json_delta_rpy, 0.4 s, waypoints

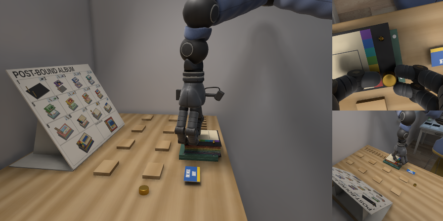R 584 -232 48, 0 0 -100, -10 99 0, 20, tips 0 -22 158, 15 20 160, -15 20 160. Base. Camera 347 365 295, 46 -85 -23, -88 -48 -1

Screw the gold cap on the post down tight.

{"arm": {"position": {"x": 2.6, "y": 0.7, "z": 0.4}, "rotation": {"roll": 0.2, "pitch": 0.1, "yaw": 44.9}, "thumb": {"thumb_x": 0.0, "thumb_y": 0.7, "thumb_z": -0.1}, "index": {"index_x": 0.0, "index_y": -0.2, "index_z": -0.4}, "middle": {"middle_x": 0.0, "middle_y": -0.6, "middle_z": 0.1}}}
